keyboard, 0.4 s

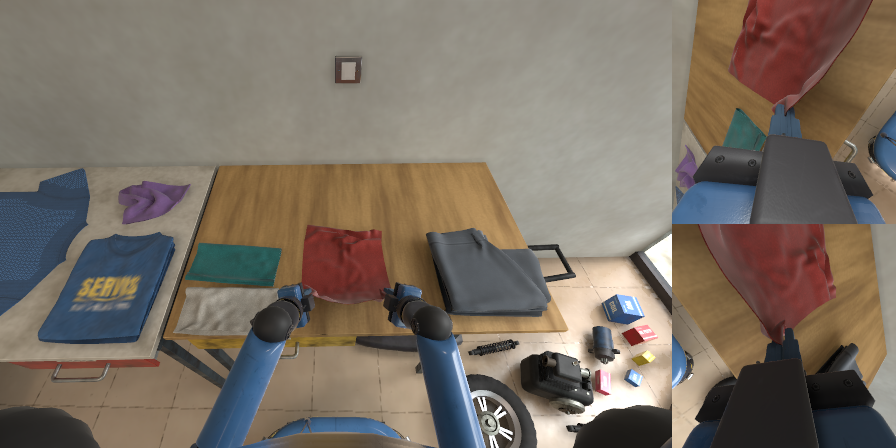R 144 756 356, -20 74 64, 21 -61 77, 5. L -81 756 355, 20 74 65, 22 61 -76, 2. Base. Head 0 52. Camera 1650, 0 78 62, 100 0 0

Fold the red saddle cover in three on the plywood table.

R> f23 s39 x5 L> f23 s40 x2
